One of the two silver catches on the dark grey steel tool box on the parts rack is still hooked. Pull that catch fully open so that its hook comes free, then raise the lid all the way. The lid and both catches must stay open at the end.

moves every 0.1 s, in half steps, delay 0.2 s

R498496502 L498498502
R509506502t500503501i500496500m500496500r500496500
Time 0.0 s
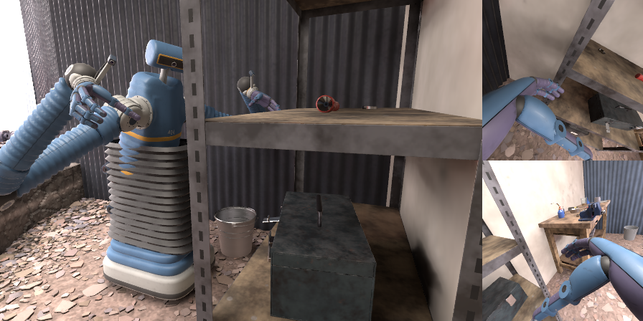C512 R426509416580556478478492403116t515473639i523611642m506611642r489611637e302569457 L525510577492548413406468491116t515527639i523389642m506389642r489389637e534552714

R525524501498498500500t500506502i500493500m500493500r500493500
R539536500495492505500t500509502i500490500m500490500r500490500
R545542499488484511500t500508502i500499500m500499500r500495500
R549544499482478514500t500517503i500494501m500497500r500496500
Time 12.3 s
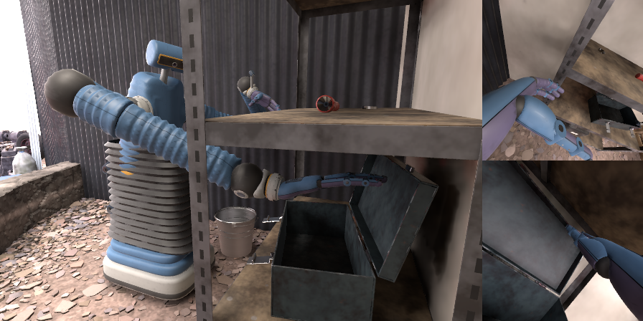C512 R554567394566569471563428472031t562621584i527660611m504672617r482663612e393493425 L526510577492548413406468491116t515527639i523389642m506389642r489389637e534551714

R475496509
R452496514500500502500
R430494518501500504500
R416496521501500504500
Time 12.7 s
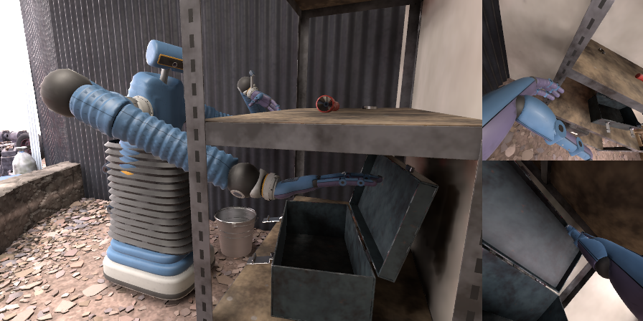C512 R550568394566570471564428472031t562621584i527660611m504672617r482663612e391493424 L526510577492548413406468491116t515527639i523389642m506389642r489389637e534551714

R405500525501500504500
R397504526503500505500
R396504529
R394506529503498504500
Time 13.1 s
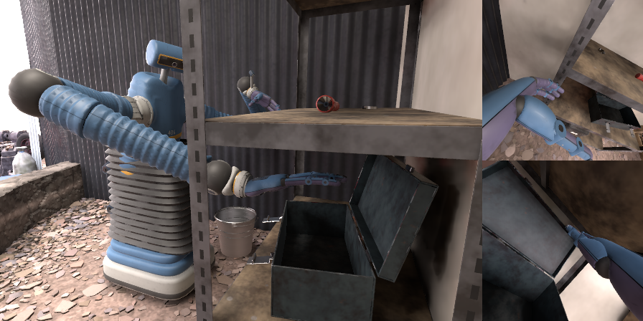C512 R532568399564571471566430472031t562621584i527660611m504672617r482663612e374493423 L525510577492548413406468491116t515527639i523389642m506389642r489389637e534551714

R393508527503498505500
R395506527501500506500
R395506527501500506500
R395508527503500505500
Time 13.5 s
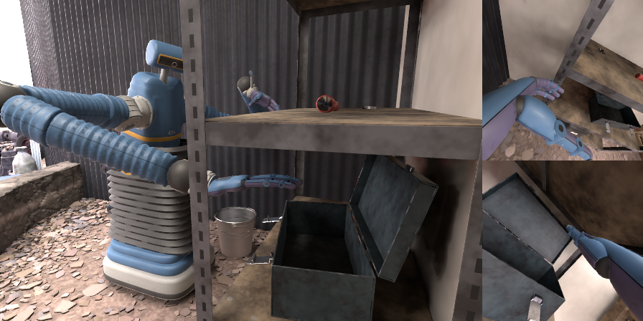C512 R509570405562574473568433471031t562621584i527660611m504672617r482663612e350499424 L525510577492548413406468491116t515527639i523389642m506389642r489389637e534552714

R396510529
R396510529503500504500
R401508528503498505500
R409508524e413552554
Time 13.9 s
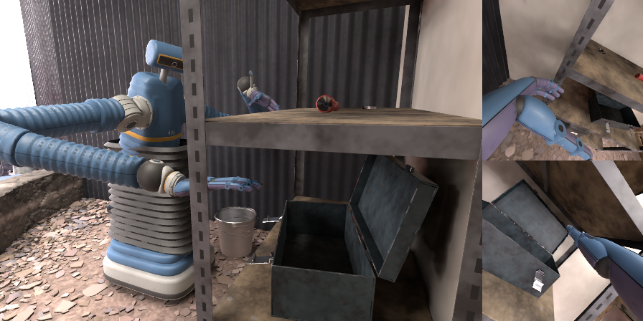C512 R487573410559576473570435470031t562621584i527660611m504672617r482663612e322517431 L525510577492548413406468491116t515527639i523389642m506389642r489389637e534552714

R423506521501500504500
R434506517
R446504515500500502500
R458502512
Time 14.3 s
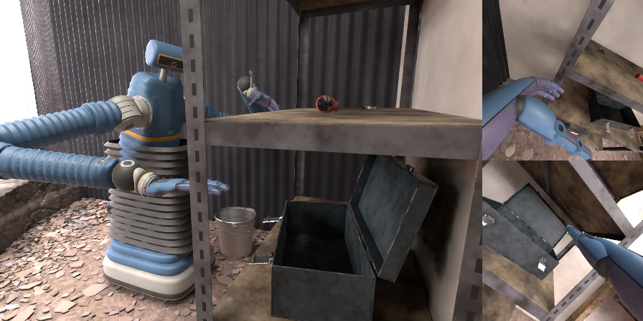C512 R469576415557578474572438469031t562621584i527660611m504672617r482663612e302531443 L525510577492548413406468491116t515527639i523389642m506389642r489389637e534552714

R477498507500500502500
hold
R500496502
hold
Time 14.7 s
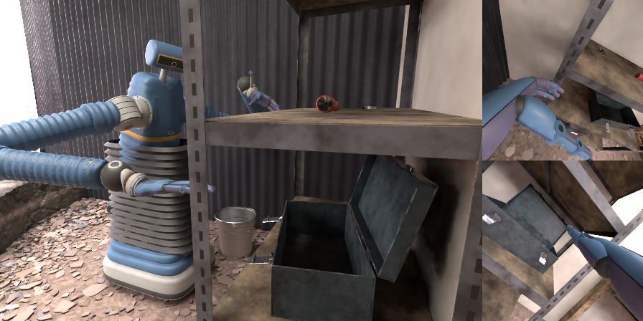C512 R461577417556579475572438469031t562621584i527660611m504672617r482663612e293534449 L525510577492548413406468491116t515527639i523389642m506389642r489389637e534552714

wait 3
R501496504
hold
R500496502
hold
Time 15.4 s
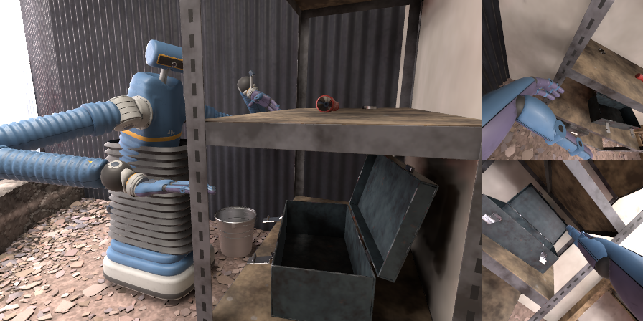C512 R461577417556579475572439469031t562621584i527660611m504672617r482663612e293533449 L525510577492548413406468491116t515527639i523389642m506389642r489389637e534552714

hold
hold
hold
hold
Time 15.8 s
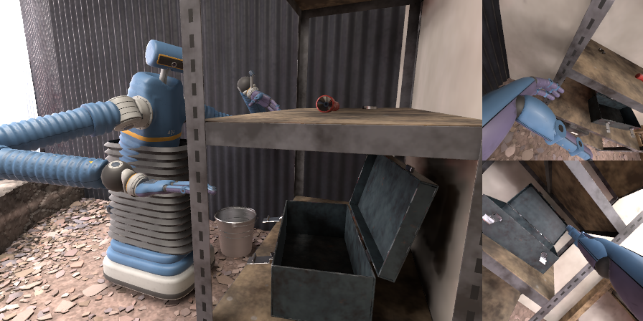C512 R462577417556579475572439469031t562621584i527660611m504672617r482663612e294533449 L525510577492548413406468491116t515527639i523389642m506389642r489389637e534552714

hold
hold
hold
hold
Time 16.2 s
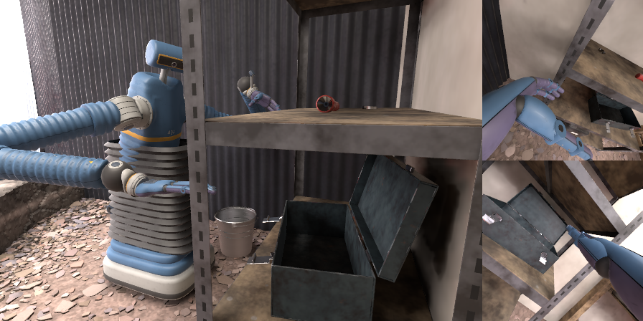C512 R462577417556579475572439469031t562621584i527660611m504672617r482663612e294533449 L525510577492548413406468491116t515527639i523389642m506389642r489389637e534552714

done
